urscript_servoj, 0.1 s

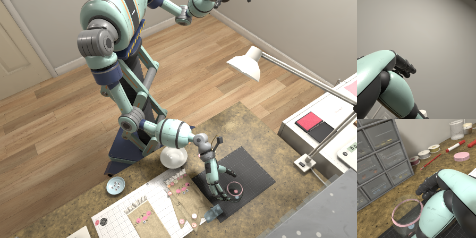R joints 10 13 5 82 141 55 -54, 592 -487 71, 76 -14 -64, -16 -99 2, 88, tips 15 -4 124, 21 99 125, 4 99 125, -12 99 122. L joints 32 29 -20 127 58 -30 70, 511 44 556, 7 -100 5, -92 -8 -39, 96, tips 15 12 123, 21 -106 124, 4 -106 125, -13 -107 122. Torso joints 486. Camera 556 -892 1044, -20 58 -79, 97 21 -9
servoj([0.1688, 0.2307, 0.0936, 1.4288, 2.4664, 0.9616, -0.9477]) # right
rq_move(21) # right
set_thumb([0.015, -0.004, 0.124]) # right
set_index([0.021, 0.099, 0.125]) # right
set_middle([0.004, 0.099, 0.125]) # right
set_ring([-0.012, 0.099, 0.122]) # right
servoj([0.5501, 0.5133, -0.3432, 2.2079, 1.0178, -0.5268, 1.2303]) # left
rq_move(0) # left
set_thumb([0.015, 0.012, 0.123]) # left
set_index([0.021, -0.106, 0.124]) # left
set_middle([0.004, -0.106, 0.125]) # left
set_ring([-0.013, -0.107, 0.122]) # left
set_torso([0.486])

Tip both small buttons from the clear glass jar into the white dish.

servoj([0.2205, 0.2261, 0.0834, 1.3232, 2.4319, 0.9195, -0.9033]) # right
set_middle([0.004, 0.098, 0.125]) # right
set_ring([-0.012, 0.100, 0.122]) # right
servoj([0.5499, 0.5134, -0.3431, 2.2088, 1.0182, -0.5267, 1.2301]) # left
